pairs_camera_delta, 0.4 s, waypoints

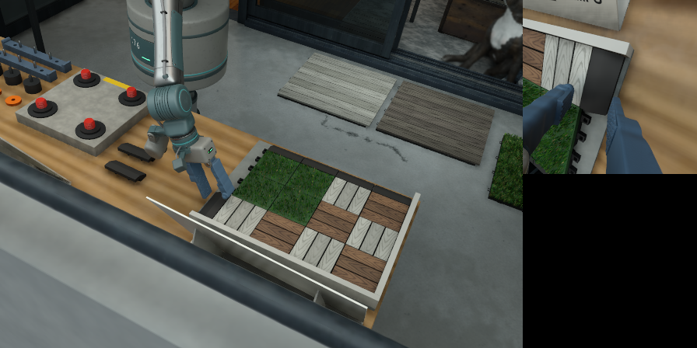R -131 42 1225, 28 80 54, -85 -6 52, 53. Base. Camera 919, 8 -72 -68

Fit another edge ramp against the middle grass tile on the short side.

position x=-42 y=-48 z=+10 rotation rx=+1.2 ry=+9.2 rz=+13.8 | base forward=+0 left=+0 turn_left=+0.0
